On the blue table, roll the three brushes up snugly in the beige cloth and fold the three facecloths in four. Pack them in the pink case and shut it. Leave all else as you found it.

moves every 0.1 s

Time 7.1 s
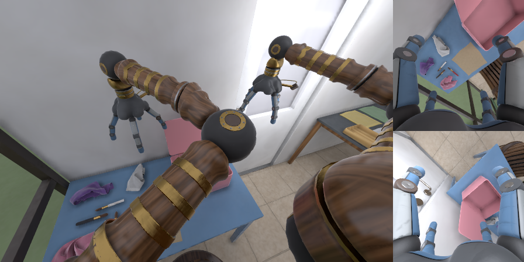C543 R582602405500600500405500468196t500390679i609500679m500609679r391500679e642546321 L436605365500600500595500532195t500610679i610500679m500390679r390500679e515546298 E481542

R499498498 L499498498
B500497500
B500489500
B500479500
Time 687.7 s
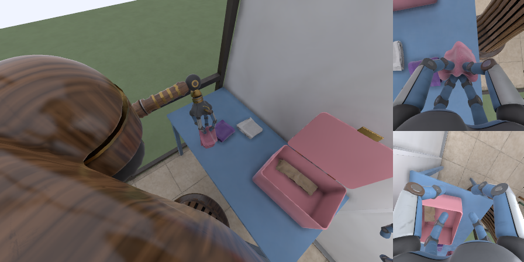C558 R670651223500600500401500483090t500445679i554500679m500554679r446500679e637538133 L514677365526586456469464412016t500527678i528502678m501492678r492501679e405631346 E535558

L500495499499500499500
hold
L498499500
hold
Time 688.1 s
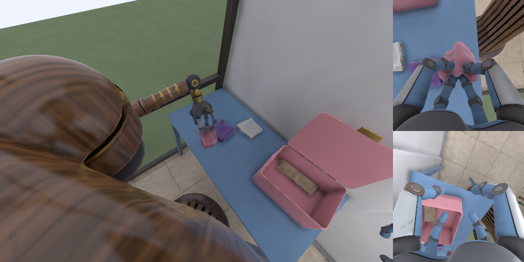C558 R670651223500600500401500483090t500445679i554500679m500554679r446500679e637538133 L514676365526586455469464412016t500527678i528502678m501492678r492501679e405630347 E535558

hold
hold
hold
hold
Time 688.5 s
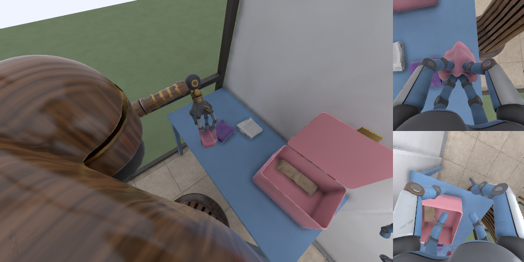C558 R670651223500600500401500483090t500445679i554500679m500554679r446500679e637538133 L514676365526586455469464412016t500527678i528502678m501492678r492501679e405630347 E535558

hold
hold
hold
hold
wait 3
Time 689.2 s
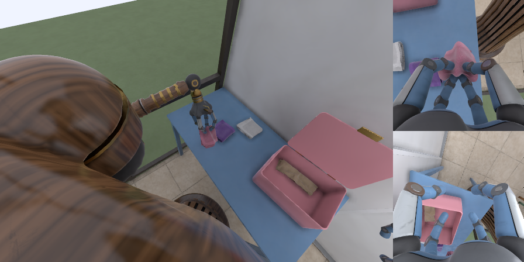C558 R670651223500600500401500483090t500445679i554500679m500554679r446500679e637538133 L514676365526586455469464412016t500527678i528502678m501492678r492501679e405630347 E535558

L510492493499499499500
L521485487499498499500
L525482485
L525482485500498499500
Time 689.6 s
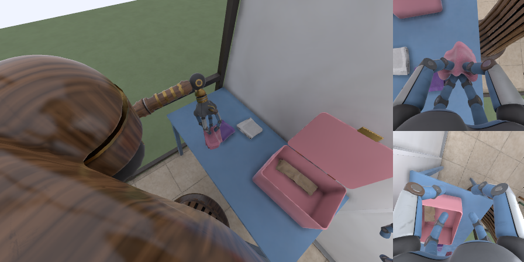C558 R670651223500600500401500483090t500445679i554500679m500554679r446500679e637538133 L520673362527585455470463412016t500527678i528502678m502492678r492501679e410631349 E535558

L524482484499498499500
L523483484499498499500e515500509
L523483485499498498500
L524483486499498498500
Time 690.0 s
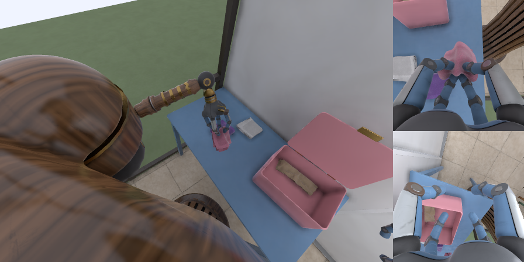C558 R670651223500600500401500483090t500445679i554500679m500554679r446500679e637538133 L533664354529585456473463411016t500527678i529502678m502492678r492501679e416630353 E535558

L524482485499498499500
L524482485499498499500
L524483485499498498500
L524484484499498498500e519499508
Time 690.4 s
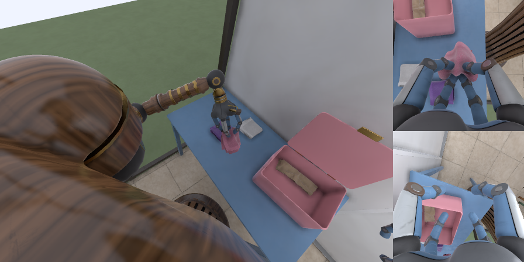C558 R670651223500600500401500483090t500445679i554500679m500554679r446500679e636538133 L544657348531584456475463411016t500527678i529502678m502492678r492501679e425630358 E535558

L525489483499498499500
L526494483499498499500
L527497482500498499500
L527496482500498499500
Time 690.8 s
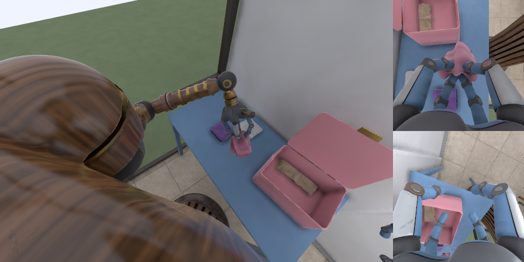C558 R670651223500600500401500483090t500445679i554500679m500554679r446500679e636538133 L556655340533584456477462410016t500527678i529503678m502492678r492501679e436630361 E535558

L526496482e525500505
L526496482499498499500e525499505
L526496482
L527496482500498499500
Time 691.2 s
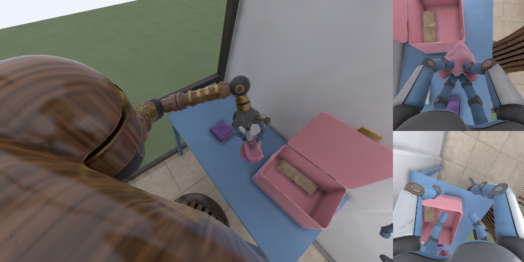C558 R670651223500600500401500483090t500445679i554500679m500554679r446500679e636538133 L569653332533584457479462410016t500527678i529503678m502492678r492501679e447629364 E535558

L527496482
L526496482500498499500
L526496482e527498501
L526496482499498499500e528496502
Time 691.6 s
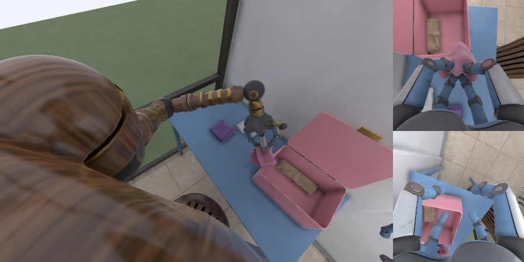C558 R670651223500600500401500483090t500445679i554500679m500554679r446500679e636538133 L581652324534584458481462409016t500527678i529503678m502492678r492501679e460628365 E535558

L526496482
L527495482500498499500
L527495482
L526496482500498499500
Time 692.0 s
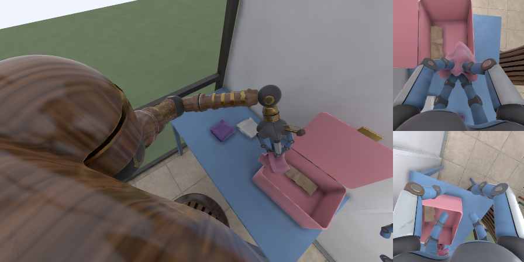C558 R669651223500600500401500483090t500445679i554500679m500554679r446500679e636538133 L592651317535584458483461409016t500527678i529503678m502491678r492501679e473626365 E535558

L526496482499498499500e528496496
L526496482499498499500e528494496
L524498481
L522500481500499499500
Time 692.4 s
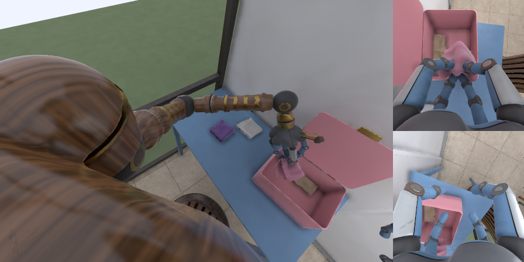C558 R669652223500600500401500483090t500445679i554500679m500554679r446500679e636538133 L606651308535584458486461409016t500527678i529503678m502491678r492501679e485624364 E535558

L519503481
L516504480
L515506479e519501492
L516505479e519499492
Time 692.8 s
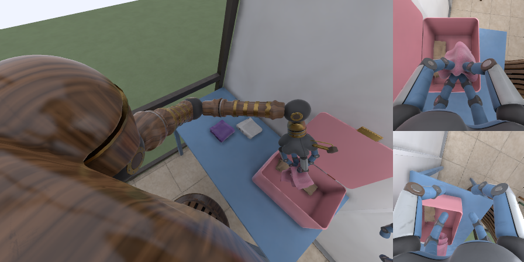C558 R669651223500600500401500483090t500445679i554500679m500554679r446500679e636538133 L614653300535584459486461409016t500527678i529503678m502491678r492501679e494623360 E535558

L516505480
L515506481
L512510484
L508514489
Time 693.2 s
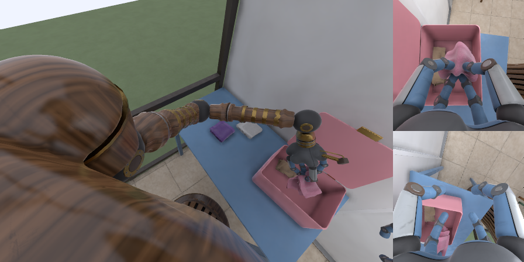C558 R669652223500600500401500483090t500445679i554500679m500554679r446500679e636538133 L621658291535584459486461409016t500527678i529503678m502491678r492501679e501624356 E535558

L505517492
L503518494e502507493
L503519494
L503519495
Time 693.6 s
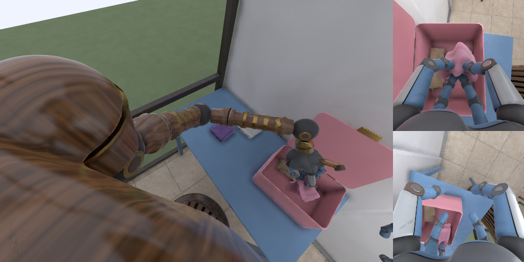C558 R669651223500600500401500483090t500445679i554500679m500554679r446500679e636538133 L624665289536584459486461409016t500527678i529503678m502491678r492501679e503627353 E535558

L503519494
L503517494
L501510496
L499502499
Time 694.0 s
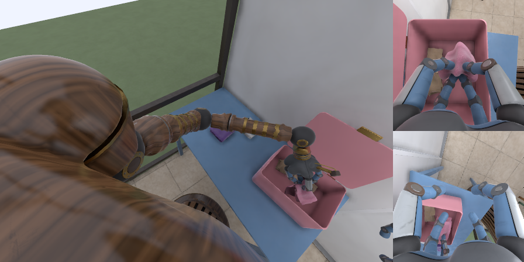C558 R669651223500600500401500483090t500445679i554500679m500554679r446500679e636538133 L626674286536584458486461409016t500527678i529503678m502491678r492501679e503630350 E535558

hold
hold
hold
hold
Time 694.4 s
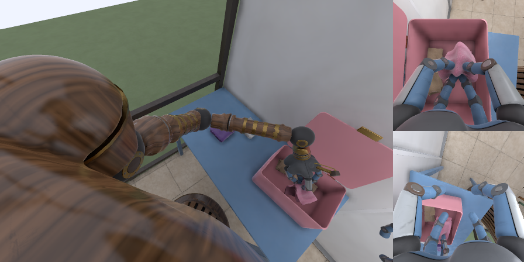C558 R669651223500600500401500483090t500445679i554500679m500554679r446500679e636538133 L626674286536584459486461409016t500527678i529503678m502491678r492501679e503630350 E535558

L499497500
hold
hold
hold
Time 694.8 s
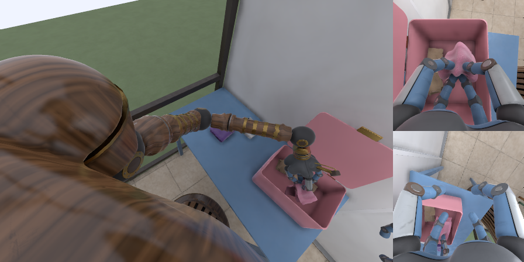C558 R669651223500600500401500483090t500445679i554500679m500554679r446500679e636538133 L626674286536584459486461409016t500527678i529503678m502491678r492501679e503630350 E535558

hold
hold
hold
hold
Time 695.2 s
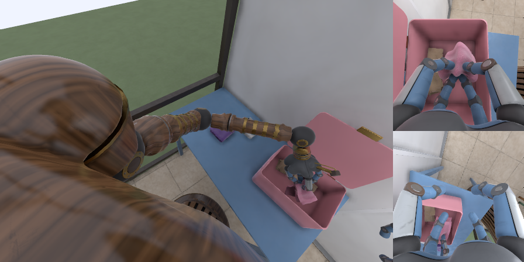C558 R669651223500600500401500483090t500445679i554500679m500554679r446500679e636538133 L626674287536584459486461409016t500527678i529503678m502491678r492501679e503630350 E535558

hold
hold
L503503494500499500500
L509509488e514498493
L511511485501500501500e517497491
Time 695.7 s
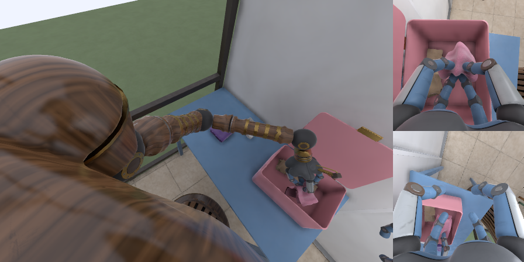C558 R669651223500600500401500483090t500445679i554500679m500554679r446500679e636538133 L628676284536584459487461409016t500527678i529503678m502491678r492501679e506630348 E535558

L511510486e516499489
L510511486501500500500
L510511486
L510510486
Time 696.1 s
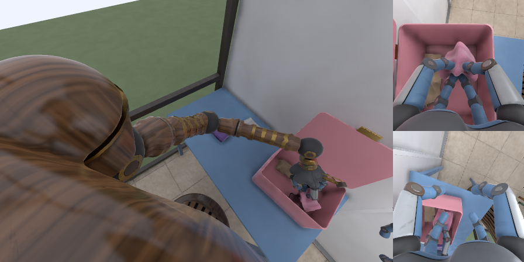C558 R669652223500600500401500483090t500445679i554500679m500554679r446500679e636538133 L633681279534585460487462408016t500527678i529503678m502491678r492501679e512629344 E535558

L509510487501500500500
L506510491
L502510496501499500500
L498510500
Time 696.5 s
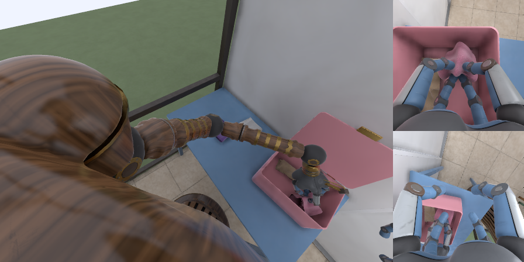C558 R669652223500600500401500483090t500445679i554500679m500554679r446500679e636538133 L637688274534586461487463408016t500527678i529503678m502491678r492501679e515630340 E535558

L495510503501500500500e500501499
L493509506501500501500
L492507508501500501500
L491506509502500501500
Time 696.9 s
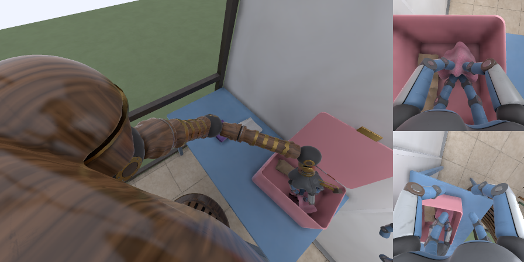C558 R669652223500600500401500483090t500445679i554500679m500554679r446500679e636538133 L635692276533587462488464407016t500527678i529503678m502491678r492501679e514631341 E535558

L489505510502500502500
L488504511502500502500
L489504511502500502500
L489505510502500502500
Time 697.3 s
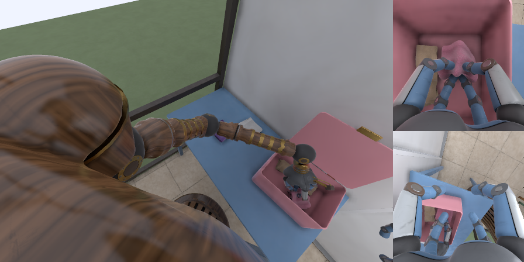C558 R669652223500600500401500483090t500445679i554500679m500554679r446500679e636538133 L630695281530589465488467406016t500527678i529503678m502491678r492501679e511632342 E535558

L489506509502500502500
L490507509503500503500e500498503
L492507509504500503500e503496503
L493507508504500503500e503497500
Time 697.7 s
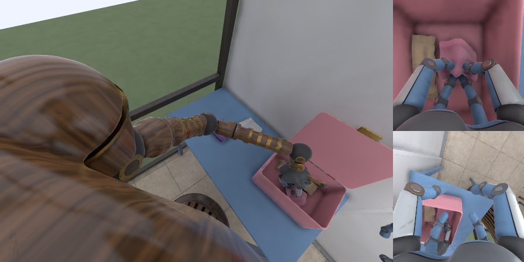C558 R669651223500600500401500483090t500445679i554500679m500554679r446500679e636538133 L627698285527591468489470405016t500527678i528503678m502491678r492501679e509631344 E535558

L492507507503500503500e502499499
L492507507503500503500e502499499
L492507507503499503500e502499499
L495504504
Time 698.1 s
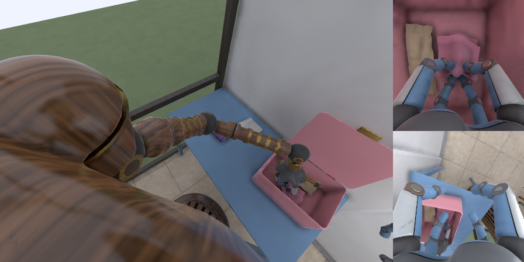C558 R669651223500600500401500483090t500445679i554500679m500554679r446500679e636538133 L623703289523594473491475404016t500526678i528502678m502491678r492501679e509631344 E535558

L498500501501500500500
hold
hold
L497502502502500502500
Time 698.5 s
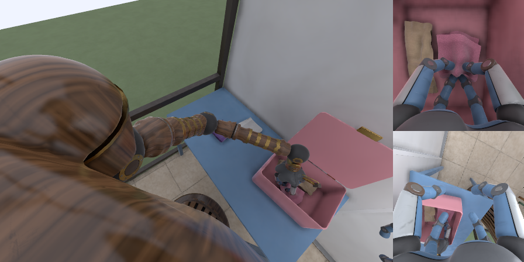C558 R669652223500600500401500483090t500445679i554500679m500554679r446500679e636538133 L623704289523594474491475403016t500526678i528502678m502491678r492501679e509631344 E535558

L497506504504500504500
L497507505505500504500
L497507505505500503500
L497507504504500503500i484498493
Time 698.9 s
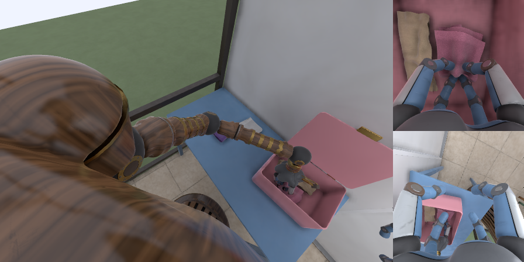C558 R669652223500600500401500483090t500445679i554500679m500554679r446500679e636538133 L622707291518596479492480402016t500526678i528502677m502491678r492501679e512630343 E535558

L497506503503500503500
L497505504503500503500
L497505503503500502500
L497505502503500502500
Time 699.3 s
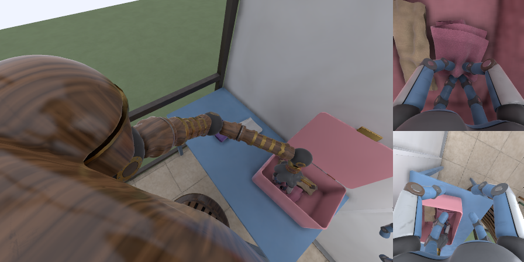C558 R669651223500600500401500483090t500445679i554500679m500554679r446500679e636538133 L622711293514598484493485401016t500526678i527502677m502491678r491500679e515629342 E535558

L497505503503500503500
hold
L498502501
hold
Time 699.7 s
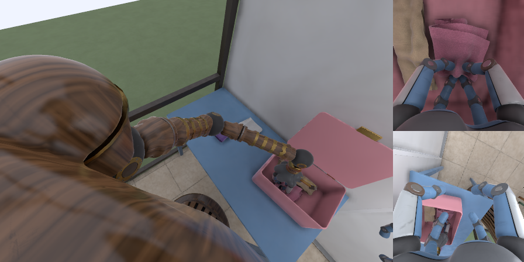C558 R669652223500600500401500483090t500445679i554500679m500554679r446500679e636538133 L622712294512598486493487401016t500526678i527502677m502491678r491500679e516628342 E535558

hold
Li485498493r518500488
Lt500497498i493498497m498504495r505500494
Lt500510500i507498500m498483499r481500499
Lt500518501i517498502m499468501r465500501
L498502500t500519502i519498502m500471501r470500501
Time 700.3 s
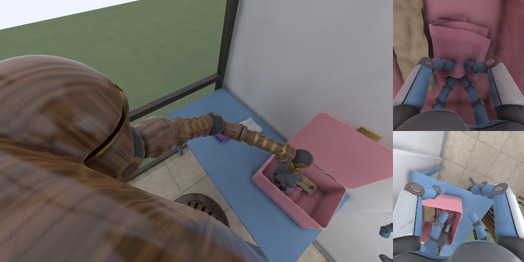C558 R669652223500600500401500483090t500445679i554500679m500554679r446500679e636538133 L621712295512598486493487401037t500533677i533502677m499476677r476500678e516628341 E535558

Lt500517502i517498502m501476501r476500500
Lt500511502i513498502m500489501r490500500
Lt500507501
Lt500503500i504499501m500501500r501500500
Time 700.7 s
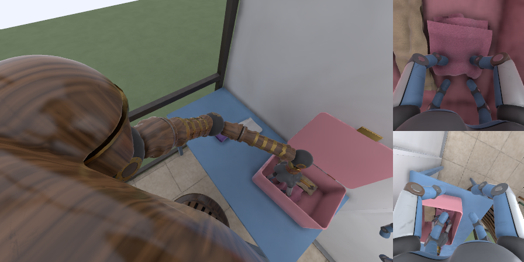C558 R669651223500600500401500483090t500445679i554500679m500554679r446500679e636538133 L621713294511598486493487401076t500550679i548500679m500455679r454500679e516629341 E535558

Lt500495499i494500499m500506498r507500498
Lt500489497i487500496m500513496r513500496
Lt500486496i482500494m500517494r517500494
Lt500490497i486500496m500511496r511500496
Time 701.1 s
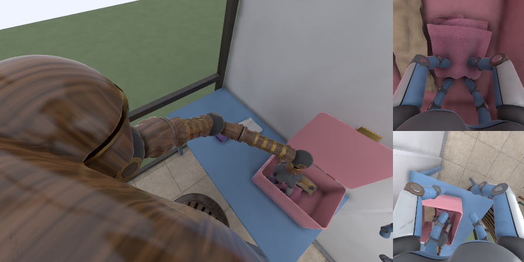C558 R669652223500600500401500483090t500445679i554500679m500554679r446500679e636538133 L621713294511598487493487401055t500541676i538500675m500466675r466500675e516629341 E535558

Lt500496500i495500500m500503500r503500500
Li501500502m500497503r497500503
Lt500501501i503500502m500495503r495500503
Lt500501501i503500502m500496502r496500502
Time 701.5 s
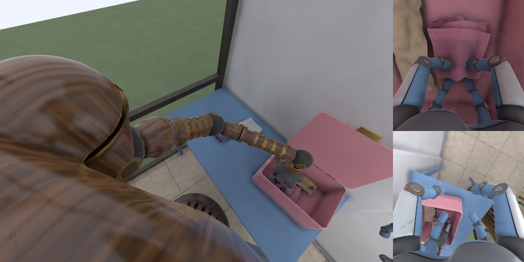C558 R669651223500600500401500483090t500445679i554500679m500554679r446500679e636538133 L621713294511598487493487401051t500539677i534500676m500468676r467500676e516629341 E535558

Lt500501501i504500502m500497502r497500502
Lt500501501m500497501r497500501
Li504500501m500498501r498500501
Lt500501501r498500501
Li503500502m500499501
L499500500
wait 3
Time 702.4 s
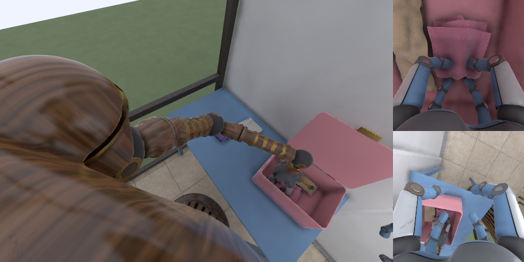C558 R669651223500600500401500483090t500445679i554500679m500554679r446500679e636538133 L621713294511598486493487401057t500540678i537501678m500463679r463500678e516629341 E535558

L498495499e503497501
L498491500e503496502
L498489500e502496502
L498488500
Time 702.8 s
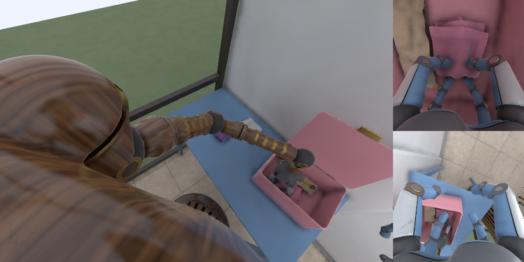C558 R669651223500600500401500483090t500445679i554500679m500554679r446500679e636538133 L621709294511598487493487401058t500540678i538500679m500463679r463500678e516627343 E535558

L498488500
L499487500t500502500i504500500m500495500r495500500
L500479499499500499500t500505500i507500500m500491500r491500500
L501470498
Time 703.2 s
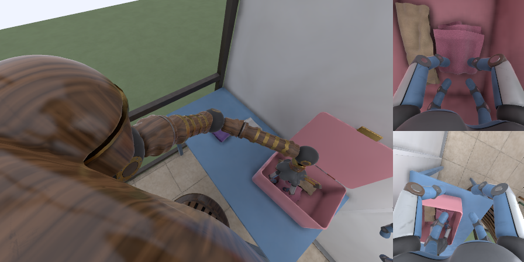C558 R669651223500600500401500483090t500445679i554500679m500554679r446500679e636538133 L621702294512598486493487401067t500544678i543500679m500457679r457500678e516626344 E535558

L502465497498500498500e504489506
L502464496e505488507
L501464496498500499500e505489505
L502464496498500499500e505490504
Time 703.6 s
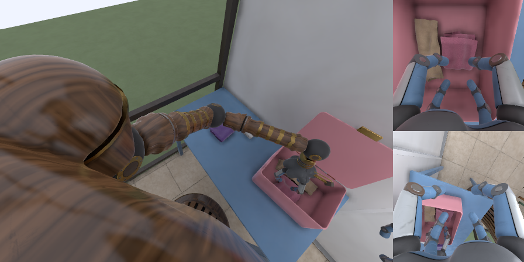C558 R669651223500600500401500483090t500445679i554500679m500554679r446500679e636538133 L623687293515598484493484401072t500545678i545500679m500454679r454500678e517621348 E535558

L502464496498500498500e506489504
L501467496
L501478498499500499500
hold
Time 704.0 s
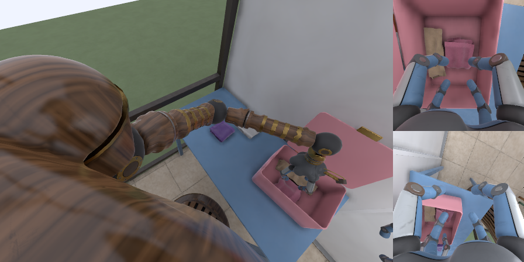C558 R669651223500600500401500483090t500445679i554500679m500554679r446500679e636538133 L624676291516597482492483402072t500545678i545500679m500454679r454500678e518617350 E535558

hold
L498499500
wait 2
L497510501t500495500i494500500m500505500r504500500
L496522502501500501500t500490500i489500500m500511500r510500500
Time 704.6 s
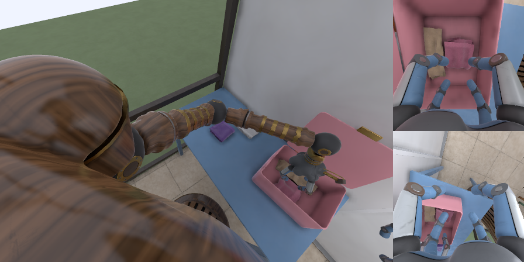C558 R669651223500600500401500483090t500445679i554500679m500554679r446500679e636538133 L623678292516597482492483402069t500544678i544500679m500455679r455500678e518618349 E535558

L496527502t500490500i489500500m500511500r511500500e498510494
L496526502t500496500i495500500m500505500r504500500e497509495
L495526503501500500500t500497500i497500500m500503500r504500500e497510494
L495526502t500498499i495500498m500504498r504500498e497510493
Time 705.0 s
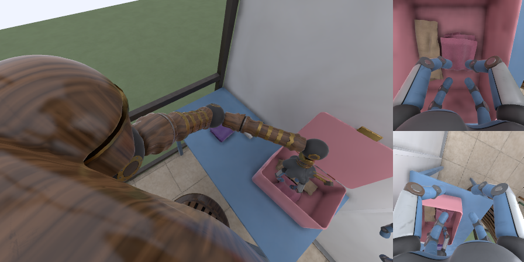C558 R669651223500600500401500483090t500445679i554500679m500554679r446500679e636538133 L622691293515597483492484402051t500535679i535500679m500464679r464500679e516622347 E535558

L496526502501500500500t500499500i499500500m500502500r501500500e498510493
L496526503t500499500i497500499m500503499r502500500e499510492
L495524502501500501500t500496498i493500497m500507497r506500498e499509492
L497520502t500501500i500499500m500499500r499500500e500507493
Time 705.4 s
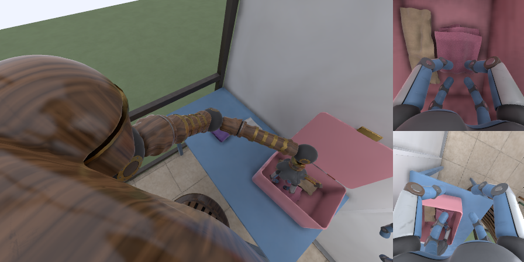C558 R669651223500600500401500483090t500445679i554500679m500554679r446500679e636538133 L621703294514598484493485401044t500532678i530500677m500469677r468500678e514626345 E535558

L498514501t500501501i504500501r499500501
L498509500i505500502m500496502
L498507499
L498508499
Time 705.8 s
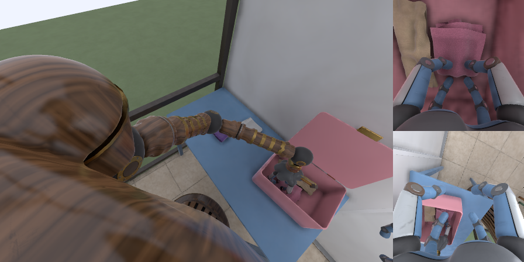C558 R669651223500600500401500483090t500445679i554500679m500554679r446500679e636538133 L621709294514598484493485401048t500534679i533500678m500466678r466500679e514628343 E535558

L499507500
L499507500
L499507499
L498508499
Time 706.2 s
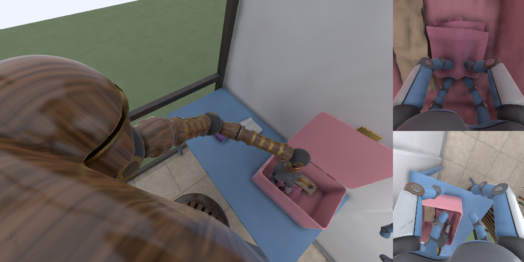C558 R669651223500600500401500483090t500445679i554500679m500554679r446500679e636538133 L621712294514598484493485401047t500533678i532500678m500466678r466500679e514630342 E535558

Li502500501
Lt500502501
hold
Li503500502
Li503499502
Li504499502
L499501499t500503502r499500501
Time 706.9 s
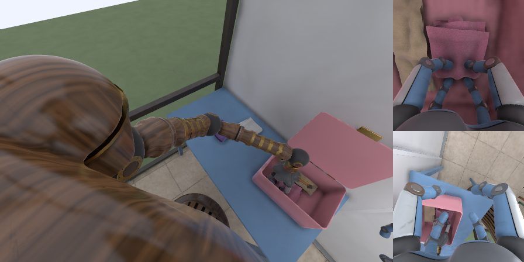C558 R669651223500600500401500483090t500445679i554500679m500554679r446500679e636538133 L621713294514598484493485401047t500533678i532500678m500466678r467500679e514630342 E535558

L499499499i504499503
L498499499
Li505499502
L499500499r501500500
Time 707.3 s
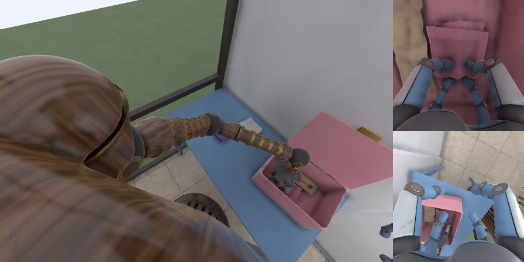C558 R669651223500600500401500483090t500445679i554500679m500554679r446500679e636538133 L621712294514598484493485401048t500534679i533500679m500466678r466500679e513630342 E535558

hold
Lt500497500i499500501m500502500r504500499
Lt500491499i491500500m500507500r509500499
Lt500487500i488500500m500511501r513500500
Lt500498499i488501499m500511500r511500500
